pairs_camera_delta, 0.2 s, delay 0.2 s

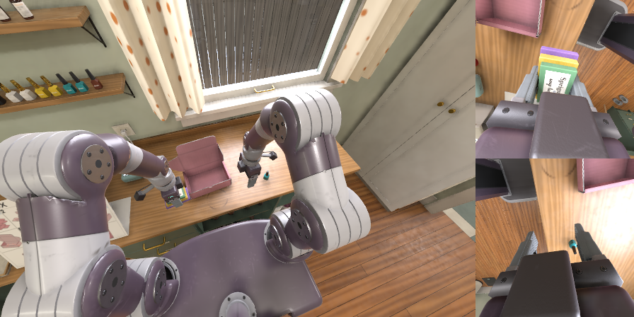R 39 80 720, -7 61 79, -38 -75 55, 70. L -245 155 674, -1 58 81, 42 74 -53, 55. Base. Camera 816, 0 -58 -81

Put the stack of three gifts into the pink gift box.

R: position x=-25 y=-32 z=+57 rotation rx=-2.2 ry=-4.4 rz=+3.2 | L: position x=+32 y=-46 z=+73 rotation rx=+0.6 ry=+1.1 rz=+0.9 grip=-8 | base forward=+0 left=+0 turn_left=+0.0
